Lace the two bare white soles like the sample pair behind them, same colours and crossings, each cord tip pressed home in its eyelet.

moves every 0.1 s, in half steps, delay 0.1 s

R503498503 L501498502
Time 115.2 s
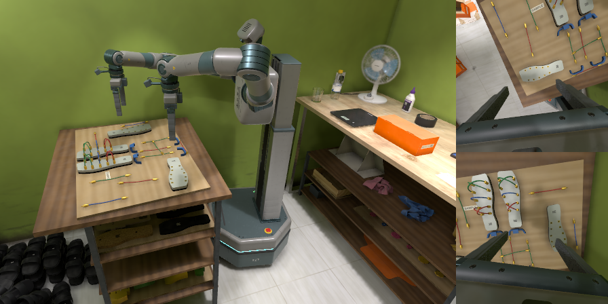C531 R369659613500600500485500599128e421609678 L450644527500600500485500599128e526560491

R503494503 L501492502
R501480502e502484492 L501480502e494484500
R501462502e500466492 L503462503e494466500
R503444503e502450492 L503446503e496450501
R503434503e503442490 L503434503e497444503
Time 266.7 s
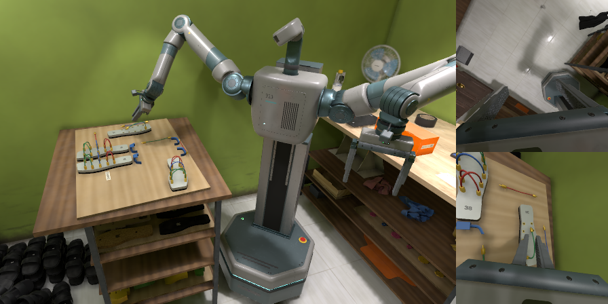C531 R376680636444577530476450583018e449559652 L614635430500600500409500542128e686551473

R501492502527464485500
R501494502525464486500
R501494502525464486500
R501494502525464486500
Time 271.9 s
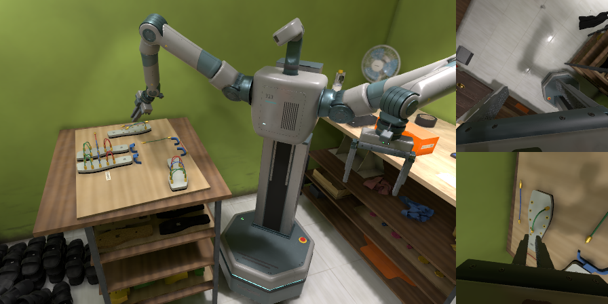C531 R374683639445579527546556431018e426554586 L614635430500600500409500542128e686551473

hold
hold
hold
R484522509502498499500e482528495
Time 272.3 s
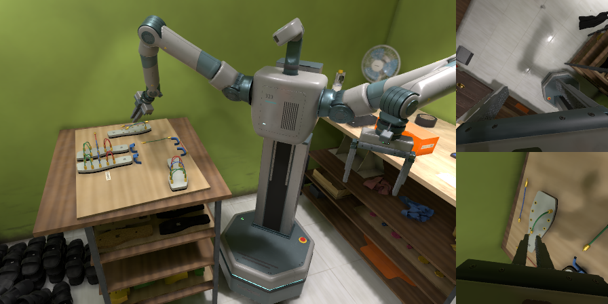C531 R374684639445579527552557436018e425555585 L614635430500600500409500542128e686551473

R468546517503498497500
R459564522503498495500
R459562522
R468548517
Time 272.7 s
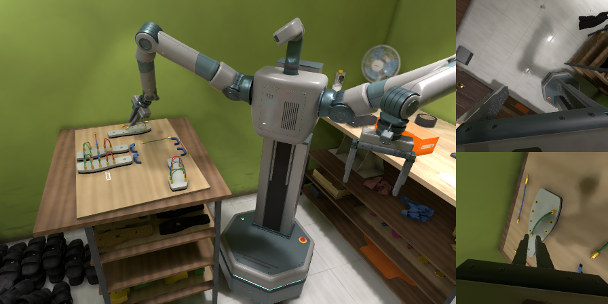C531 R368693642447580527554557438018e420564587 L614635430500600500409500542128e686551473

R479532513
R490516507
hold
hold
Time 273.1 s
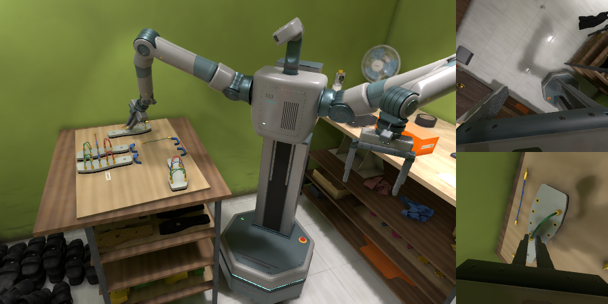C531 R365698643447580527554557438018e418569590 L614635430500600500409500542128e686551473

hold
R503498501502500499482
hold
hold
R500496500
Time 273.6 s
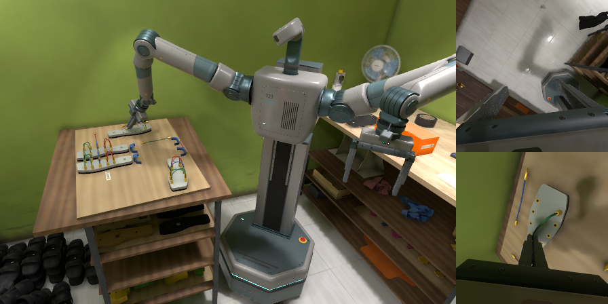C531 R365698644447580528554557438003e418569589 L614635430500600500409500542128e686551473

hold
hold
R503498501
hold
